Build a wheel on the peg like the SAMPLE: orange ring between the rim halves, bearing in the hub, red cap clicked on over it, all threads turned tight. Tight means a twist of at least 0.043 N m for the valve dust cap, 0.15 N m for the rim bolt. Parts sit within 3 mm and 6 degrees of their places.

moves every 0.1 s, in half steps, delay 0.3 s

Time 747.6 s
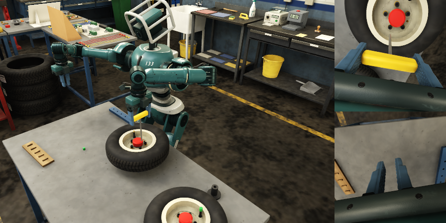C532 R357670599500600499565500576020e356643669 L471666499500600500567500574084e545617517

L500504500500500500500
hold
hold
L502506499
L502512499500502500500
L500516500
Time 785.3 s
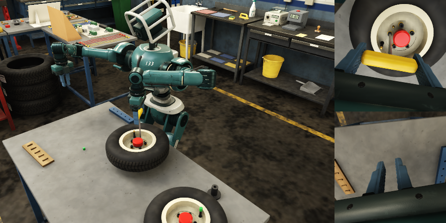C532 R357670599500600499565501576020e356643669 L469673516501600500493500400084e544620515

L498500501500384500500e500484506
L500500500500384500500
L500498500500384500500
L498500501500384500500e501480510
L498500501500384500500
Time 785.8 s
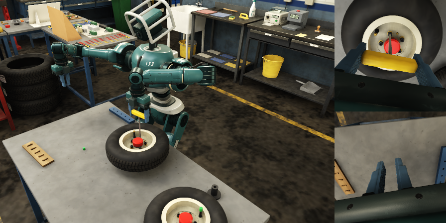C532 R357670599500600499565501576020e356643669 L469673517501600501586500449084e544616517

L498498501498382501500e501492504
L500498500500390500500
L502500499500432500500
L500500500500476500500
hold
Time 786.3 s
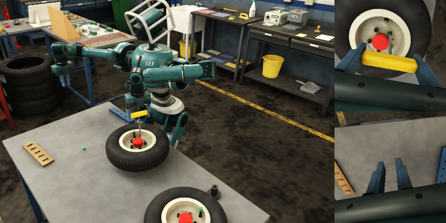C532 R357670599500600499565500576020e356643669 L469673517500600500585500553084e544612519

hold
L499506498
L499514498500502500500
L500516500500504500500
L500514500500512500500
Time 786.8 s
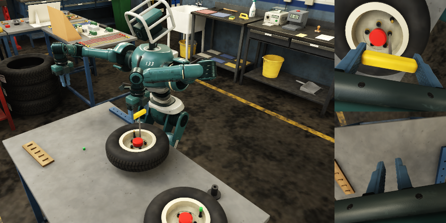C532 R357670599500600499565500576020e356643669 L469673517500600500565500576084e544612519

L500508500500550500500
L500502500500594500500
L502502499500614500500
L502502499500618500500
L502502499500618500500e500514494
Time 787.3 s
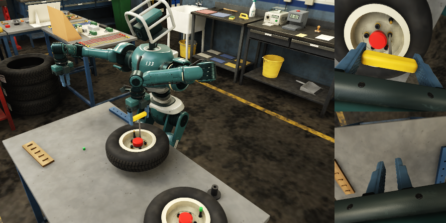C532 R357670599500600499565501576020e356643669 L469676517500600501577500564084e544614518

L500502500500618500500
L500502500500618500500
L499502498500618500500e501512496
L499502498500618500500
L499502498500618500500
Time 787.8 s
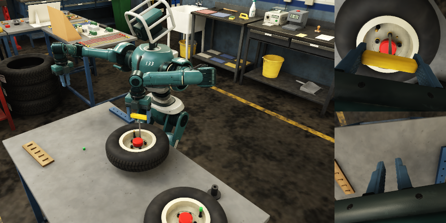C532 R357670599500600499565501576020e356643669 L469676517501600500592500461084e544618516

L499502498500618500500e501512496
L499502498502618501500
L499502498500616500500
L500502500500616500500e501508498
L500502500500618500500
